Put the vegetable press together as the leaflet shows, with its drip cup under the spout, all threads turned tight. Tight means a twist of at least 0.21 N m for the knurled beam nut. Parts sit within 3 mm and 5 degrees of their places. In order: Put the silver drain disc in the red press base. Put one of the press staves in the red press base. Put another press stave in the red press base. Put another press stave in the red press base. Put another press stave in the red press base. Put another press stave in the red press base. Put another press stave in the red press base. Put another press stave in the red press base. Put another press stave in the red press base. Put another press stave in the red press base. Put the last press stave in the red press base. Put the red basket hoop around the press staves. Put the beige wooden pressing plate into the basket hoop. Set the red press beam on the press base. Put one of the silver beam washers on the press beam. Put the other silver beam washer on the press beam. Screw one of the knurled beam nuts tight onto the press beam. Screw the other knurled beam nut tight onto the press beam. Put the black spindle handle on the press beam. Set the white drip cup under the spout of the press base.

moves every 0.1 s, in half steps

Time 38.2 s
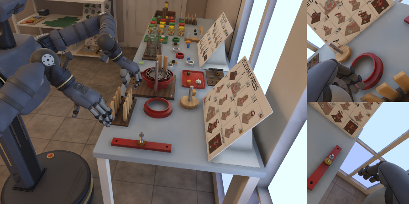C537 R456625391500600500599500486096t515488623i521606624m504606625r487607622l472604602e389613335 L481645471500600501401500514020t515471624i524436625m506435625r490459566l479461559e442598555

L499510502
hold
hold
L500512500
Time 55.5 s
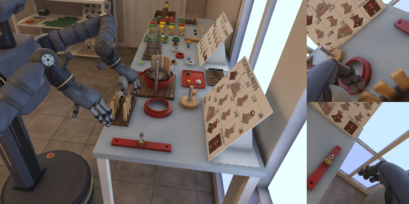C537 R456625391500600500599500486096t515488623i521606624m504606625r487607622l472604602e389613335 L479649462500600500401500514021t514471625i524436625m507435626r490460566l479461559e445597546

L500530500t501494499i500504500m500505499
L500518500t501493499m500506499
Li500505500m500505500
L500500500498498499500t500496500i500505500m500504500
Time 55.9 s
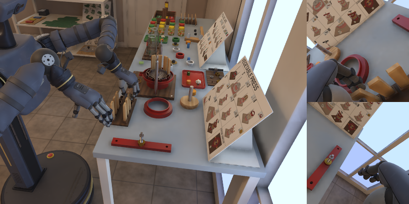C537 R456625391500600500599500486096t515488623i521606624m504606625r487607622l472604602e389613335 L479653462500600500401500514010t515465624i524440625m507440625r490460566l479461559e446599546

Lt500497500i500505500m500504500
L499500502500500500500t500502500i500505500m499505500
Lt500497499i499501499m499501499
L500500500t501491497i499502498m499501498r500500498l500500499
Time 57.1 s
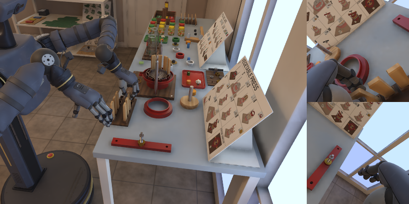C537 R456625391500600500599500486096t515488623i521606624m504606625r487607622l472604602e389613335 L479653462500600500401500514006t515463623i523443625m506442625r490460559l479460553e446599546

L499458504
L502440521500502500500
L506430543500504500500r500499499l500499499e475472543
L510438574500508500500e463480568
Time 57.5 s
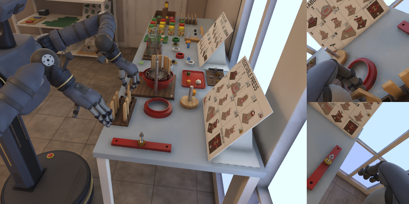C537 R456625390500600500599500486096t515488623i521606624m504606625r487607622l472604602e389613335 L480641466500600500401500515006t515463623i523443625m506442625r490459557l479459552e443594551

L513450598500510500500
L518458609499512502500r499499499l500499499
L522462609499512502500
L536466604500512500500
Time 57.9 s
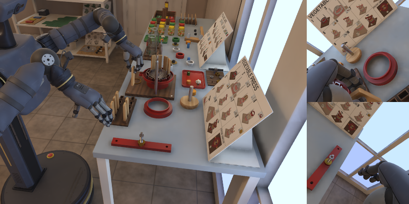C537 R456625391500600500599500486096t515488623i521606624m504606625r487607622l472604602e389613335 L483631489500600499403500523006t515463623i523443625m506443625r490458556l478458551e432596570

L553472597500512500500e462516551
L574480582502514501500e482514526
L591490566502514501500e501510502
L605500547500512500500
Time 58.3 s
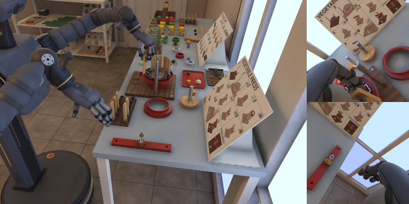C537 R455625391500600500599500486096t515488623i521606624m504606625r487607622l472604602e389613335 L499626507499600500406499533006t515463623i523443625m506443625r490458556l478458551e428600577

L611506534501512498500
L611508528501512498500
L602512523501510498500
L571518514501506498500
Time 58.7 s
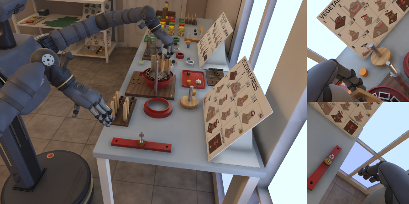C537 R456625391500600500599500486096t515488623i521606624m504606625r487607622l472604602e389613335 L522628515499600499409499541006t515463623i523443625m506443625r490458556l478458551e437602567

L538524507501504498500t500491497r500499500
L515516500
hold
hold
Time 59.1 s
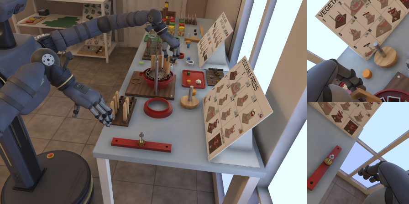C537 R456625391500600500599500486096t515488623i521606624m504606625r487607622l472604602e389613335 L528631515500600499410500543006t515463623i523443625m506442625r490457556l478458551e439604564

hold
L498508499499498496500
L498516499498498491500e488502519
L498518499500498494500e492502514
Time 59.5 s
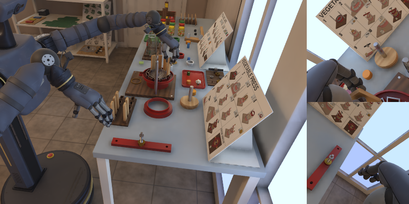C537 R456625391500600500599500486096t515488623i521606624m504606625r487607622l472604602e389613335 L527632515502600499409502542006t515463623i523443625m506442625r490457556l478458551e438605566

L498514499
L499518498
L500520500
L499518502
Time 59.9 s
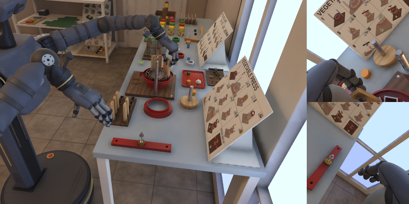C537 R456625391500600500599500486096t515488623i521606624m504606625r487607622l472604602e389613335 L527637515504600499409504542006t515463623i523443625m506442625r490457556l478458551e438606567

L499514502
L500508500
hold
hold
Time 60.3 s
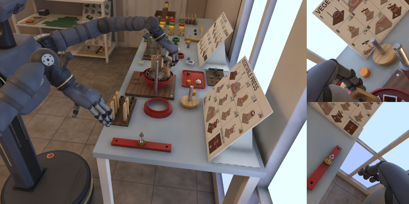C537 R456625391500600500599500486096t515488623i521606624m504606625r487607622l472604602e389613335 L527639515504600499409504542006t515463623i523443625m506442625r490457556l478458551e437607568

Lt500496499i500502499m500502499
L500496500t501500500i500500501m500501500
L500480500t500501500i500498500m500498500
L498458499t500502500i500497500m500497500
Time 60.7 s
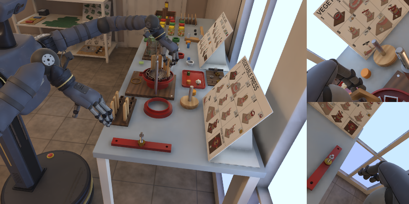C537 R456625391500600500599500486096t515488623i521606624m504606625r487607622l472604602e389613335 L527636515504600499409504542009t515465624i523441625m506441625r490457556l478458551e438606567

L486428498501498498500
L469408493t500499500i500501500m500501500
L441412487500494500500t500503500i500497500m500497500r500500503l500501501e478456512
L418428480501492502500t500504500i500496500m500496500r500500504l501502505e468458524
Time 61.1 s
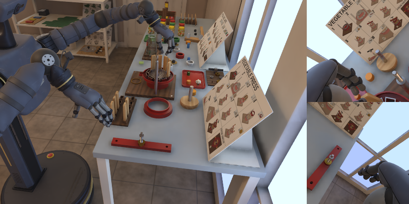C537 R456626391500600500599500486096t515488623i521606624m504606625r487607622l472604602e389613335 L518618513504600500408504538013t515467624i523439625m506439625r490457558l478458551e435599568

L403452468501490502500r500501504l500502503
L401476454499490502500t500503500r500504505l501502505
L405504439499490504500r500503504l500501504
L413524429501488504500r500501504
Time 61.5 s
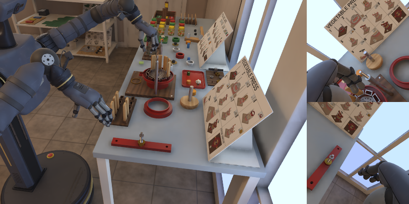C537 R455625391500600500599500486096t515488623i521606624m504606625r487607622l472604602e389613335 L497615502503600500405503531019t515470624i523436625m506436625r490460564l478461557e430595573

L421538421501488502500r500500502e504484485
L428546419499490502500t500500501r500500502l501500502e512484474
L432552420499490504500r500500501e520488466
L436556421499490504500
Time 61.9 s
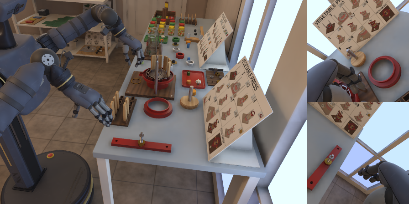C537 R456625391500600500599500486096t515488623i521606624m504606625r487607622l472604602e389613335 L481625484502600500403502523020t515471625i523436625m506436625r490460566l479461560e432591568

L438558419499490502500
L438558419499490502500
L441558422499490502500
L451556434499492502500e528494433
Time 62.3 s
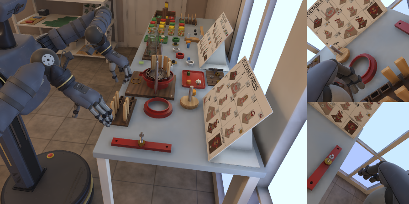C537 R456625391500600500599500486096t515488623i521606624m504606625r487607622l472604602e389613335 L468638467501600500401501516020t515470625i523436625m506436625r490460566l479461560e440590554

L470552460499496502500
L487544486
L496528499
hold
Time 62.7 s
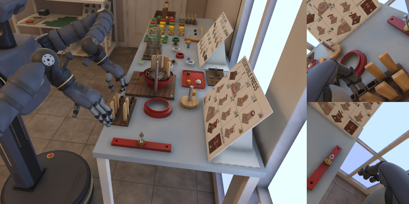C537 R456625391500600500599500486096t515488623i521606624m504606625r487607622l472604602e389613335 L465646464500600500401500514020t515470625i523436625m506436625r490460566l479461560e443592548

L500500500500500500500
hold
hold
hold
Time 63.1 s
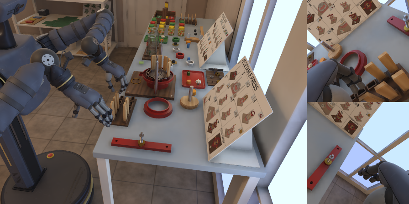C537 R456625391500600500599500486096t515488623i521606624m504606625r487607622l472604602e389613335 L465646463500600500401500514020t515470625i523436625m506436625r490460566l479461560e443592548

L499514502
L499526502
L500532500
L500530500t500495500i500504500m500503501
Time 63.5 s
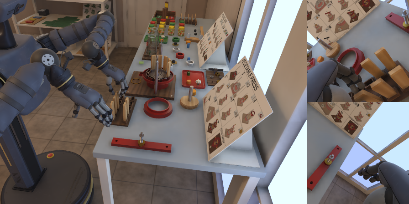C537 R456625391500600500599500486096t515488623i521606624m504606625r487607622l472604602e389613335 L465651464500600500401500514019t515470625i523436625m506436625r490460566l479461560e444594548

L500518500t500494500i500505500m500504501
L500504500t500494500i500505500m500505500
Lt500494500i500505500m500506500
Lt500494500i500505500m500506500
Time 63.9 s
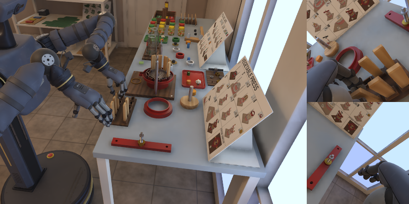C537 R456625391500600500599500486096t515488623i521606624m504606625r487607622l472604602e389613335 L465653464500600500401500514008t515464625i524442626m506442626r490460566l479461560e444596548

Lt500498500i500502500m500501500
Lt501494497i500502499m500502498l500500499
Lt501489496i499503498m499504497r500500498l500500498
Lt502486495i499505498m499506497r500500497l501500497
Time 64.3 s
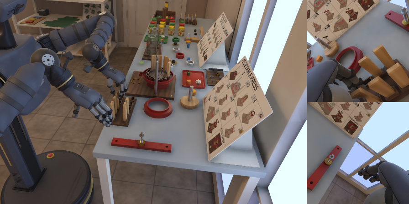C537 R456625391500600500599500486096t515488623i521606624m504606625r487607622l472604602e389613335 L465653464500600500401500514006t515463624i524442625m506442625r490460565l479461558e444596548

Lt501488496r500500497
Li499506498r500500497l501499497
Lr500500497
L500496500r500500497l500500498
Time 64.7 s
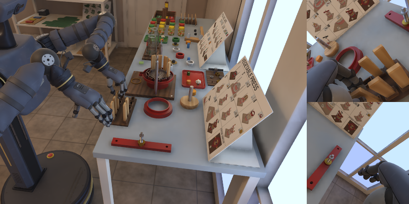C537 R456625391500600500599500486096t515488623i521606624m504606625r487607622l472604602e389613335 L465653464500600500401500514006t515463624i524442625m506442625r490460561l479460555e444596548

L500478500r500500497l500500498
L501456504
L510436522500502500500r500499498l500499498e480472527
L523426542499504502500e470474547
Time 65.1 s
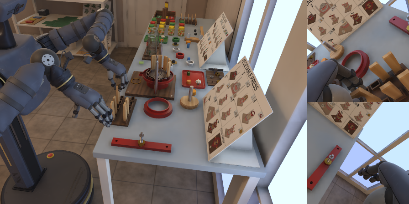C537 R456625390500600500599500486096t515488623i521606624m504606625r487607622l472604602e389613335 L467642467500600500401500515006t515463624i524442625m506442625r490460558l479460553e442592551

L539432568499508502500e463492570
L549444589500512500500r500499499l500499499e458510586
L554452599500514500500e456522585
L558460602500514500500e455524576
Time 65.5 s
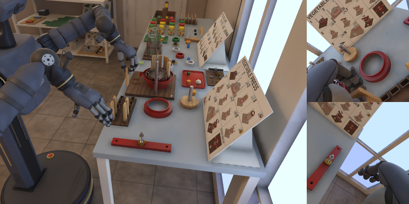C537 R456625391500600500599500486096t515488623i521606624m504606625r487607622l472604602e389613335 L478630486500600500403500524006t515463624i524442625m506442625r490459557l478459552e433593567

L558470602500514500500r500499499e458528565
L559478605500514500500e460528557
L559492605500514500500e465530548
L559502605501514498500r499499499e470530539
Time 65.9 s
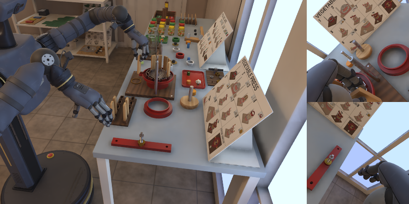C537 R456625391500600500599500486096t515488623i521606624m504606625r487607622l472604602e389613335 L489626506499600499406500533006t515463624i524442625m506442625r490458556l478458551e424599580

L557508604501514498500e474530532
L553510597501514498500e481526524
L539518568e490520514
L520524537502504501500e493514508
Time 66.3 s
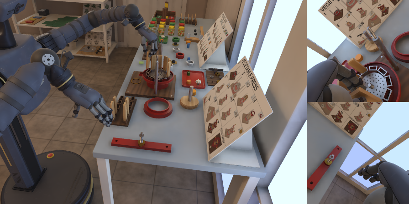C537 R456625391500600500599500486096t515488623i521606624m504606625r487607622l472604602e389613335 L501630527500600499409500542006t515463624i524442625m506442625r490457556l478458551e420605586

L509516513e497506503
L501506502
L498500499501500498500
hold
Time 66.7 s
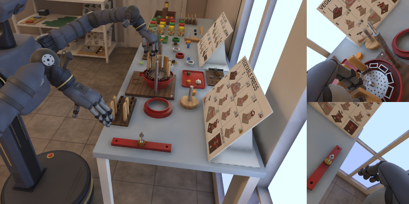C537 R456625391500600500599500486096t515488623i521606624m504606625r487607622l472604602e389613335 L501631528500600500409500542006t515463624i524442625m506442625r490457556l478458551e419606586

L500500500
L500508500497500497500
L498516499494500492500
L498516501
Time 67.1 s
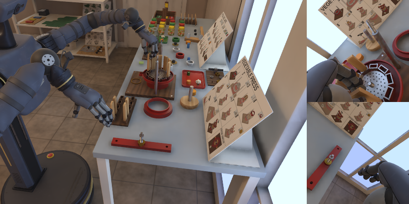C537 R456625391500600500599500486096t515488623i521606624m504606625r487607622l472604602e389613335 L501633528504600498409504542006t515463624i524442625m506442625r490457556l478458551e418607588

L498514499
L499516498
L501518498
L500518500
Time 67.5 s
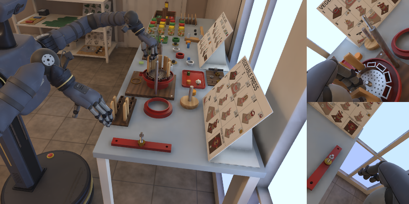C537 R456625391500600500599500486096t515488623i521606624m504606625r487607622l472604602e389613335 L501637528504600498409504542006t515462624i524442625m506442625r490457556l478458551e417609588

L499516502
hold
hold
hold
Lt500495499i499504499m500503499
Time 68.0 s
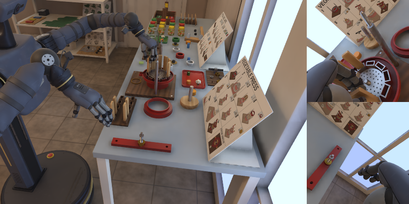C537 R456625391500600500599500486096t515488623i521606624m504606625r487607622l472604602e389613335 L501638528504600498409504542006t515463624i524442625m506442625r490457556l478458551e417609589

Lt501500500i500501500m500501500
L500498500t500501500i500498500m500498500
L500496500t500502500i500497500m500497500
L500478500t500503500i500496500m500496500
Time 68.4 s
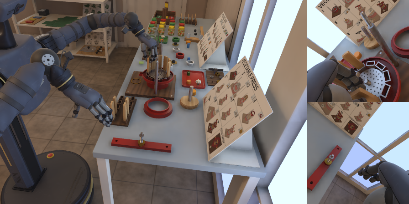C537 R456625391500600500599500486096t515488623i521606624m504606625r487607622l472604602e389613335 L501638528504600498409504542010t515465625i524440626m506439626r490457556l478458551e417609589

L497454495498500499500t500499500i500501500m500501500
L489440466495496503500t500505500i500497500m500497500r500502503l500501503
L478440431490492505500i500497500r500502506e522464475
L472462404485490508500r500502506l501503504
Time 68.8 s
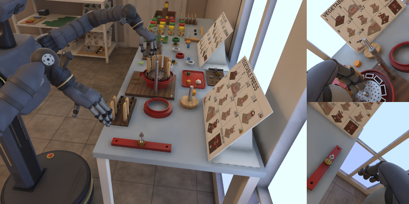C537 R456625391500600500599500486096t515488623i521606624m504606625r487607622l472604602e389613335 L498626518502600492408505538018t514469625i524437626m506436626r490460560l478460554e420604586

L467486390483488510500r500500502l501502503
L465510386483488510500r500500502l501501503
L464526387483488508500r500500502
L464534389481488507500l500500502e533496466
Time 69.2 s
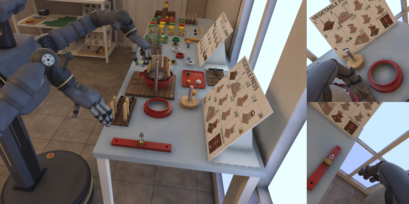C537 R456625391500600500599500486096t515488623i521606624m504606625r487607622l472604602e389613335 L490629492496598479404503529019t514470625i524436626m506436626r490460563l479461557e427602578

L464540389481488507500r500500502l500500502e534496462
L465544390481488507500r500500502e538498455
L465546392481488507500r500500502e540504449
L466546394481488507500e541508445
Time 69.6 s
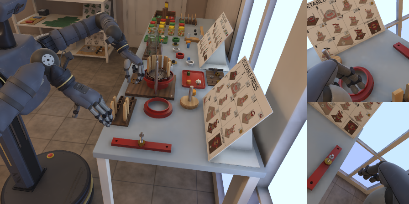C537 R456626391500600500599500486096t515488623i521606624m504606625r487607622l472604602e389613335 L482638467494594465402501520019t514470625i524436626m506436626r490460566l478461559e436601568

L468544401482490505500e540512443
L476536426486492504500
L482528453491494502500
L492514479496496501500
